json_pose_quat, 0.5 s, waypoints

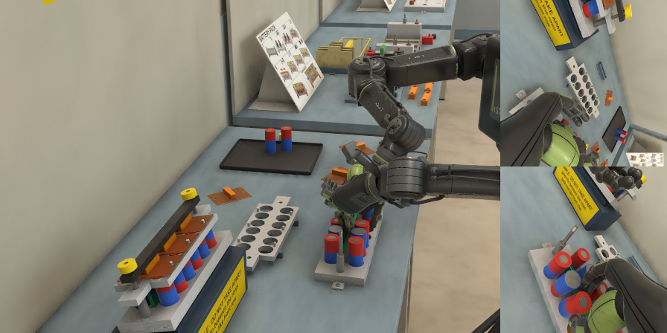R 472 85 74, 0 -2 -100, 99 14 0, 38, tips 15 20 124, 24 73 125, 6 73 125, -10 41 63, -22 39 57. L 548 169 245, -12 -99 1, -61 8 79, 46, tips 15 -16 124, 24 -77 125, 7 -77 125, -10 -40 66, -21 -39 59. Base. Camera 922 1377 822, -15 -90 -40, -98 18 -4
{"right": {"position": [0.472, 0.085, 0.074], "rotation": [0.006, 0.657, 0.754, -0.006], "gripper": 0.038, "thumb": [0.015, 0.020, 0.124], "index": [0.024, 0.073, 0.125], "middle": [0.006, 0.073, 0.125], "ring": [-0.010, 0.041, 0.063], "little": [-0.022, 0.039, 0.057]}, "left": {"position": [0.548, 0.169, 0.245], "rotation": [0.683, 0.652, -0.269, 0.192], "gripper": 0.046, "thumb": [0.015, -0.016, 0.124], "index": [0.024, -0.077, 0.125], "middle": [0.007, -0.077, 0.125], "ring": [-0.010, -0.040, 0.066], "little": [-0.021, -0.039, 0.059]}, "base": [0.000, 0.000, 0.000]}

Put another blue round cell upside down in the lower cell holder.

{"right": {"position": [0.473, 0.083, 0.087], "gripper": 0.040, "thumb": [0.015, 0.018, 0.124], "index": [0.024, 0.076, 0.125], "middle": [0.006, 0.076, 0.125], "ring": [-0.010, 0.040, 0.066], "little": [-0.021, 0.039, 0.060]}, "left": {"position": [0.545, 0.151, 0.244]}}
